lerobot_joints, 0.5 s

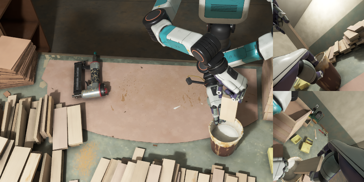R joints 97 13 -65 59 93 -79 -34, 645 32 331, 11 -4 -99, 22 97 -1, 29, tips 14 10 123, 15 75 123, 6 34 77, -8 29 70, -17 31 62. L joints 98 9 -120 100 29 -95 126, 593 -5 112, 46 16 -87, -82 -30 -49, 3, tips 15 -39 122, 21 -61 122, 5 -53 123, -13 -55 120, -28 -67 107. Torso joints 381. Camera 1421 -68 1323, -61 -18 -78, -17 98 -10
{"right_j1.pos": 96.5, "right_j2.pos": 13.4, "right_j3.pos": -64.9, "right_j4.pos": 59.1, "right_j5.pos": 92.7, "right_j6.pos": -79.1, "right_j7.pos": -34.0, "right_grip.pos": 32, "right_thumb_x.pos": 14.2, "right_thumb_y.pos": 10.1, "right_thumb_z.pos": 122.5, "right_index_x.pos": 14.6, "right_index_y.pos": 75.3, "right_index_z.pos": 123.2, "right_middle_x.pos": 6.4, "right_middle_y.pos": 33.7, "right_middle_z.pos": 77.4, "right_ring_x.pos": -8.4, "right_ring_y.pos": 29.4, "right_ring_z.pos": 69.7, "right_little_x.pos": -17.2, "right_little_y.pos": 30.7, "right_little_z.pos": 62.0, "left_j1.pos": 97.9, "left_j2.pos": 8.5, "left_j3.pos": -120.0, "left_j4.pos": 99.8, "left_j5.pos": 29.2, "left_j6.pos": -94.6, "left_j7.pos": 125.6, "left_grip.pos": 3, "left_thumb_x.pos": 14.9, "left_thumb_y.pos": -39.2, "left_thumb_z.pos": 122.0, "left_index_x.pos": 20.7, "left_index_y.pos": -60.9, "left_index_z.pos": 122.4, "left_middle_x.pos": 4.5, "left_middle_y.pos": -53.0, "left_middle_z.pos": 122.5, "left_ring_x.pos": -12.8, "left_ring_y.pos": -55.1, "left_ring_z.pos": 119.6, "left_little_x.pos": -27.7, "left_little_y.pos": -66.6, "left_little_z.pos": 107.4, "t1.pos": 381.4}

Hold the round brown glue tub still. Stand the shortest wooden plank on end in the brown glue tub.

{"right_j1.pos": 89.7, "right_j2.pos": 17.6, "right_j3.pos": -69.3, "right_j4.pos": 69.5, "right_j5.pos": 87.2, "right_j6.pos": -70.0, "right_j7.pos": -31.6, "right_grip.pos": 15, "right_thumb_x.pos": 13.9, "right_thumb_y.pos": 16.3, "right_thumb_z.pos": 121.9, "right_index_x.pos": 15.5, "right_index_y.pos": 64.0, "right_index_z.pos": 122.3, "right_middle_x.pos": 6.5, "right_middle_y.pos": 32.9, "right_middle_z.pos": 75.7, "right_ring_x.pos": -8.4, "right_ring_y.pos": 29.4, "right_ring_z.pos": 66.7, "right_little_x.pos": -16.2, "right_little_y.pos": 30.7, "right_little_z.pos": 61.5, "left_j1.pos": 97.7, "left_j2.pos": 8.3, "left_j3.pos": -120.2, "left_j4.pos": 99.7, "left_j5.pos": 29.0, "left_j6.pos": -94.8, "left_j7.pos": 125.7, "left_grip.pos": 0, "left_thumb_x.pos": 14.3, "left_thumb_y.pos": -49.2, "left_thumb_z.pos": 118.5, "left_index_x.pos": 20.6, "left_index_y.pos": -56.8, "left_index_z.pos": 121.4, "left_middle_x.pos": 4.4, "left_middle_y.pos": -48.9, "left_middle_z.pos": 120.6, "left_ring_x.pos": -12.5, "left_ring_y.pos": -54.3, "left_ring_z.pos": 119.6, "left_little_x.pos": -27.8, "left_little_y.pos": -66.4, "left_little_z.pos": 107.4, "t1.pos": 382.1}
